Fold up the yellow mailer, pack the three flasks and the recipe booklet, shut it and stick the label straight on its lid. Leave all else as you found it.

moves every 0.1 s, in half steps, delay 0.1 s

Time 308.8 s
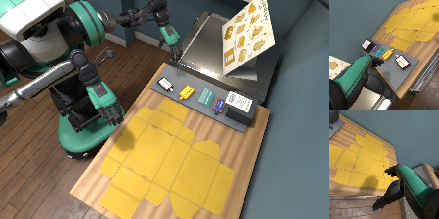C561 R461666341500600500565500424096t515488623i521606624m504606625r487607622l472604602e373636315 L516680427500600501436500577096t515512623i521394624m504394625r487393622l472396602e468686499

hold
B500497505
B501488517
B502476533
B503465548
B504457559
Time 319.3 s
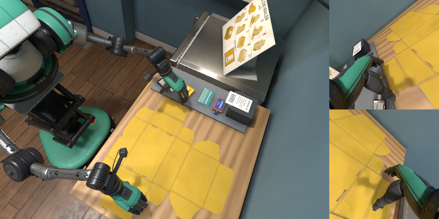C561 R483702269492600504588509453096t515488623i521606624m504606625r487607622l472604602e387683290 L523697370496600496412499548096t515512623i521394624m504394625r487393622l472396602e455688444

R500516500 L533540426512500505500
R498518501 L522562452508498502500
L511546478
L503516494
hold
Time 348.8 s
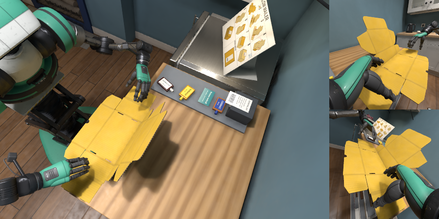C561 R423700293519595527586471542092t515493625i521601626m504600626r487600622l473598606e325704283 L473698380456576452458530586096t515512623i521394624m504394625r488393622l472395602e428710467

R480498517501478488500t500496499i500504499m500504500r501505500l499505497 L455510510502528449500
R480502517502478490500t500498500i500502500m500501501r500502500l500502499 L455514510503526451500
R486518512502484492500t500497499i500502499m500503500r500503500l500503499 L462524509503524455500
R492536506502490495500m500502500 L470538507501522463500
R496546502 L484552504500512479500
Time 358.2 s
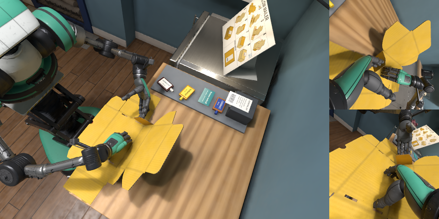C561 R461710317503600502548497588093t515493624i521600625m504601625r488601621l472600605e375695288 L480687355450503413432437537096t515512623i521394624m504394625r488393621l472395602e434708461

L467510570488510477500
L434518564483514473500
L423520564481516469500e401536535
Rt500504500 L422520562483516468500
L423520559483514468500
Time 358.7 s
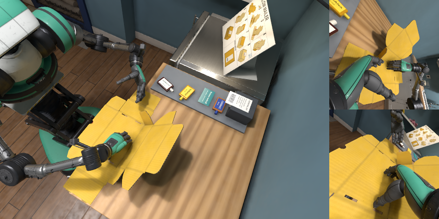C561 R461710318503600502548497588092t515494625i521600625m504601625r488601621l472600605e375695288 L469689375444504417425456549096t515512623i521394624m504394625r488393621l472395602e417713473

L423520559481514469500
L422522562481516469500
Rt500505501 L422524562481516469500
L423530556481516469500
L431548545480516475500
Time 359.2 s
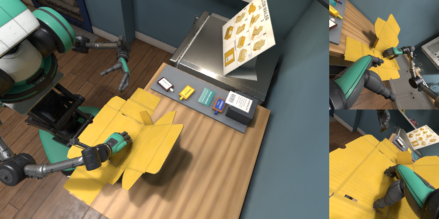C561 R461710317503600502548497588093t515493624i521600625m504601625r488601621l472600605e375695288 L447694393436510423423488562096t515512623i521394624m504394625r488393621l472395602e387718475

Rt500506501 L446572531478516484500
L462590513478516493500
L477602499479514500500
Rt500506502 L483600480484512504500e498508483
L484590461487510505500e510506493
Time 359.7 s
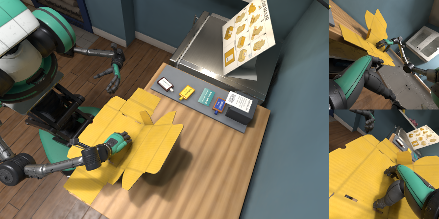C561 R461710317503600502548497588093t515493624i521600625m504601625r488601621l472600605e375695288 L433713400428504430431510572096t515512623i521394624m504394625r488393621l472395602e370720467

L483564439490506503500e509512482
Rm500503501 L484528414496502502500e509510484
L484504397e513508491
L485496395e515510485
L485494395e522510486
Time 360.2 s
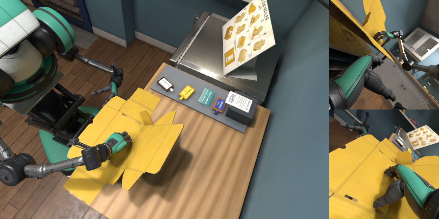C561 R461710317503600502548497588092t515493625i521600625m504601625r488601621l472600605e375695288 L427726382425496434435515574096t515512623i521394624m504394625r488393621l472395602e373722464

L485494395e523512479
Rm500502501 L489496420
L496498462
hold
hold
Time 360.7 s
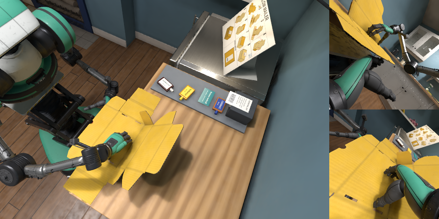C561 R461710317503600502548497588092t515493625i521600625m504601625r488601621l472600605e375695288 L423725360425497434435515574096t515512623i521394624m504394625r488393621l472395602e378725458

hold
hold
Rt500505501 L501462493513498491500
L500422487527498483500
L512408485541498487500
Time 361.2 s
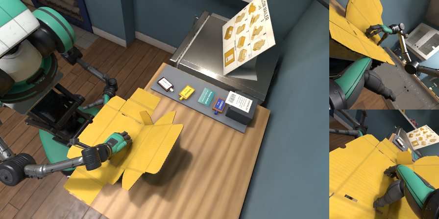C561 R461710317503600502548497588092t515493625i521600625m504601625r488601621l472600605e375695288 L422720359425505433434513574096t515512623i521394624m504394625r488393621l472395602e378724460

L528408481547498495500e609492526
L541414476550500501500e639492494
L551426468552502504500m500499500e662484464
L558440465552504500500
R499532498 L559458466551506493500m502496499
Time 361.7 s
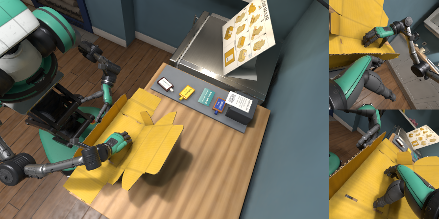C561 R461710318503600502548497588092t515493624i521600625m503601625r488601621l472600605e375695288 L429700355425531442435484575096t515512623i521394624m502397626r488393621l472395602e409721463

Rt500505500 L555478467546508485500m502495498
L552494466543510479500
L550504467541510476500
L545508469539510475500m501497499
L530508480524506485500m500501500l499496498
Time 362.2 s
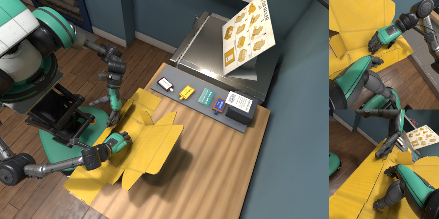C561 R461710317503600502548497588093t515493624i521600625m503601625r488601621l472600605e375695288 L443696346429564470436461567096t515512623i521394624m505392624r488395622l473399604e441707445

Rt501506502m502501501 L512506493505502497500m499501501r499496499
L494504510483496511500m499500501r499494499l498493496
L476502524467492522500m499500501r499493498l498492496
L462506531457490525500l498494496
L456512532451490523500r500500499l498496497
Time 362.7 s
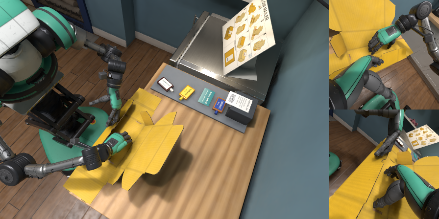C561 R462710317503600502548497588093t516493624i521600625m504601625r488601621l472600605e375695288 L441695348427557462436465568096t515512623i521394624m504393626r487392621l473395602e441707447

L455524535450492517500r500502501l498498499e368562579
L457536539449492507500m500500499r500502501l500502502
Rt499506502 L463540546452492491500
L476538558455490479500
L498536569464488474500
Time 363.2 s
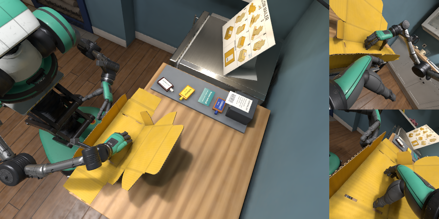C561 R462710317503600502548497588092t516493625i521600625m504601625r488601621l472600605e375695288 L429700359430532436432496573096t515512623i521394624m504394625r487393622l472395602e406720468

L519534578470486473500
Rm502501502 L536532581475486475500
Rt499505501 L546530582481488476500
L548528583483488477500
Rt499502500i500499500m501501501 L547526577485488481500
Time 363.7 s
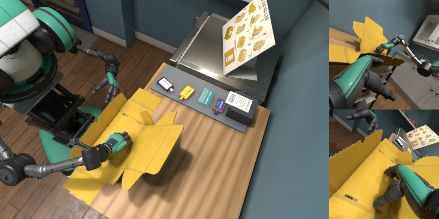C561 R462710317503600502548497587092t515494625i521600625m504601626r488601621l472600605e375695288 L437708380447531421427530561096t515512623i521394624m504394625r487393622l472395602e377717475

Rt500505501i500497501m500499500 L530518548492492489500
Rt500509502i500495501m500497500
L504504500500500500500
Rt500507502i500499501m501498501
Rt500505501i500501500m501499501 L507502496500500500500
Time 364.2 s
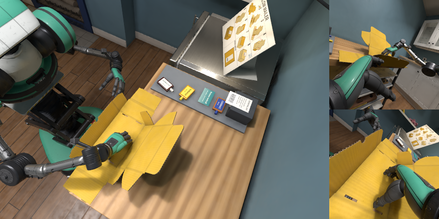C561 R462710318503600502548497588091t515493625i521597626m503600624r488601621l472600605e375695288 L442710388454531417427539555096t515512623i521394624m504394625r487393622l472395602e372717473

Rt500504501 L526496489498500496500
Rt500507501i500499499m501498501 L544490477496500493500
Rt500512502i500498500m501497501 L552488470496500493500
Rt500514503i500497500m501496501 L550488467496500493500
Rt500513503i500498500m501497501 L541484458
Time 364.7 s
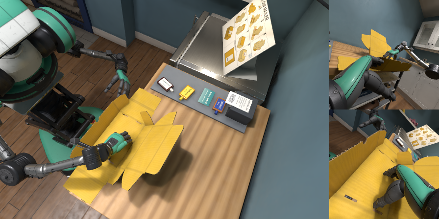C561 R462710318502600502548497588090t515492624i521595627m503600624r488601621l472600605e375695288 L450708383455531416429544555096t515512623i521394624m504395625r487393622l472395602e381720470

Rt500512502i500500499 L530482450499500498500
Rt500513502i500499499 L512488446m500499500
Rt500514502i500498499m501497501 L496494441
L481498442
Rt500513502i500499499 L470502448
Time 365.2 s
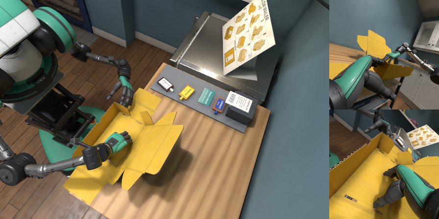C561 R462710318502600502548497588089t515493624i521594627m503600625r488601621l472600605e375695288 L454705370455530416430546554096t515512623i521395624m504394625r487393622l472395602e391723465

Rt500511502i500500499 L464508458
Rt500510502i500501499m501498501 L470510473
Rt500509502i500501499 L508502511
Rt500508502 L548490552503500501500
L566484574506498503500
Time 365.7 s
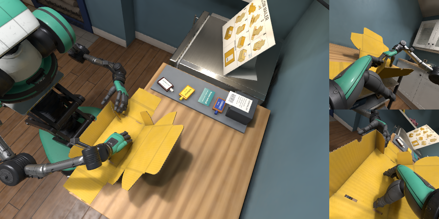C561 R462710318502600502548497588089t515493624i520595627m503600625r488601621l472600605e376695288 L450705366455531416430546554096t515512623i521394624m504394625r487393622l472395602e388724464

Rt500509502 L567482571512496505500
Rt500511502i500500499 L575482535527492513500
Rt500513502i500499499m501497501 L589482498543488520500
L598482480550484521500e633440529
L594482477551484520500
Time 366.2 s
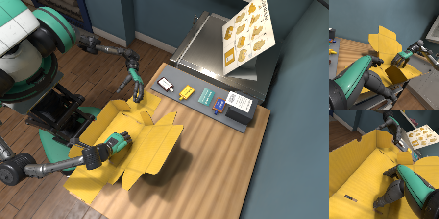C561 R462710318502600502548497588089t515493625i520594627m503600625r488601621l472600605e375695288 L470701377456545422422524558096t515512623i521394624m504394625r487393622l472395602e406717473

Rt500512502 L575474474553486519500
Rt500511502i500500499m501497501 L549462472554488517500
Rt500510502 L514448466557492513500
Rt500509502i500501499m501498501 L483436459559496509500e600430433
L468432456558500508500
